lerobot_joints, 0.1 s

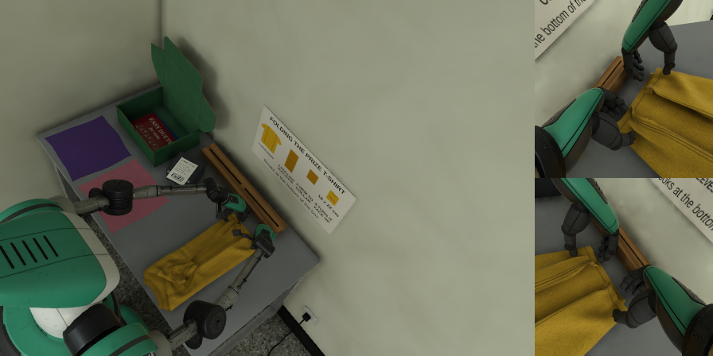R joints 59 5 -43 35 53 -48 -17, 668 -65 28, -5 8 -100, 87 50 0, 43, tips 15 18 124, 21 76 125, 4 76 125, -13 76 122, -28 78 109. L joints 64 9 -64 36 70 -43 -11, 661 57 24, -6 -8 -99, -86 50 1, 44, tips 15 -17 124, 21 -76 125, 4 -76 126, -13 -76 122, -27 -79 109. Torso joints 311. Base. Camera 19 -428 1534, 48 30 -82, 74 -65 19
{"right_j1.pos": 59.5, "right_j2.pos": 5.4, "right_j3.pos": -42.5, "right_j4.pos": 34.7, "right_j5.pos": 52.6, "right_j6.pos": -47.9, "right_j7.pos": -16.7, "right_grip.pos": 45, "right_thumb_x.pos": 14.6, "right_thumb_y.pos": 18.2, "right_thumb_z.pos": 124.2, "right_index_x.pos": 21.5, "right_index_y.pos": 75.9, "right_index_z.pos": 125.3, "right_middle_x.pos": 4.1, "right_middle_y.pos": 76.2, "right_middle_z.pos": 125.4, "right_ring_x.pos": -12.9, "right_ring_y.pos": 76.5, "right_ring_z.pos": 121.8, "right_little_x.pos": -28.0, "right_little_y.pos": 78.0, "right_little_z.pos": 109.4, "left_j1.pos": 64.2, "left_j2.pos": 9.4, "left_j3.pos": -64.3, "left_j4.pos": 36.2, "left_j5.pos": 69.7, "left_j6.pos": -42.6, "left_j7.pos": -11.1, "left_grip.pos": 46, "left_thumb_x.pos": 14.6, "left_thumb_y.pos": -17.3, "left_thumb_z.pos": 124.3, "left_index_x.pos": 21.4, "left_index_y.pos": -75.9, "left_index_z.pos": 125.5, "left_middle_x.pos": 3.8, "left_middle_y.pos": -76.1, "left_middle_z.pos": 125.6, "left_ring_x.pos": -12.9, "left_ring_y.pos": -76.3, "left_ring_z.pos": 121.6, "left_little_x.pos": -27.4, "left_little_y.pos": -78.9, "left_little_z.pos": 109.5, "t1.pos": 311.1, "forward.pos": 0.0, "left.pos": 0.0, "turn_left.pos": 0.0}

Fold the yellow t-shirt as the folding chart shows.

{"right_j1.pos": 59.6, "right_j2.pos": 5.0, "right_j3.pos": -42.4, "right_j4.pos": 33.8, "right_j5.pos": 52.7, "right_j6.pos": -47.5, "right_j7.pos": -17.1, "right_grip.pos": 45, "right_thumb_x.pos": 14.6, "right_thumb_y.pos": 18.0, "right_thumb_z.pos": 124.2, "right_index_x.pos": 21.5, "right_index_y.pos": 76.0, "right_index_z.pos": 125.3, "right_middle_x.pos": 4.1, "right_middle_y.pos": 76.3, "right_middle_z.pos": 125.3, "right_ring_x.pos": -12.8, "right_ring_y.pos": 75.7, "right_ring_z.pos": 121.9, "right_little_x.pos": -27.9, "right_little_y.pos": 77.4, "right_little_z.pos": 109.4, "left_j1.pos": 64.1, "left_j2.pos": 9.3, "left_j3.pos": -64.3, "left_j4.pos": 36.1, "left_j5.pos": 69.6, "left_j6.pos": -42.4, "left_j7.pos": -11.1, "left_grip.pos": 46, "left_thumb_x.pos": 14.7, "left_thumb_y.pos": -17.1, "left_thumb_z.pos": 124.3, "left_index_x.pos": 21.4, "left_index_y.pos": -76.1, "left_index_z.pos": 125.5, "left_middle_x.pos": 3.8, "left_middle_y.pos": -76.1, "left_middle_z.pos": 125.6, "left_ring_x.pos": -12.8, "left_ring_y.pos": -75.6, "left_ring_z.pos": 121.6, "left_little_x.pos": -27.4, "left_little_y.pos": -79.1, "left_little_z.pos": 109.5, "t1.pos": 311.1, "forward.pos": -0.2, "left.pos": -0.2, "turn_left.pos": 0.0}
